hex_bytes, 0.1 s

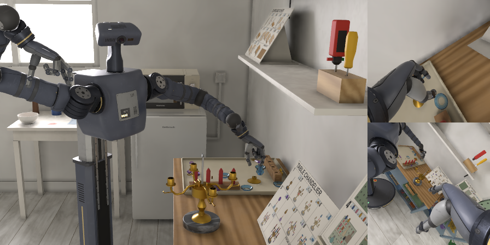R -416 222 1269, 0 100 0, 91 0 42, 96, tips 15 -12 123, 24 106 124, 6 107 125, -10 40 66, -22 39 60. L 340 681 1801, -1 98 -20, -100 0 5, 20, tips 15 -22 124, 16 -70 125, 6 -43 74, -10 -40 65, -21 -39 59. Base. Camera 829, 0 26 97, 100 -1 0

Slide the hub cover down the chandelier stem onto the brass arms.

8008008008008008000008008008008008008008008008008008008008008008006A77BB82083C88B728C418018178018007D9804800800800800800800800800800800800800
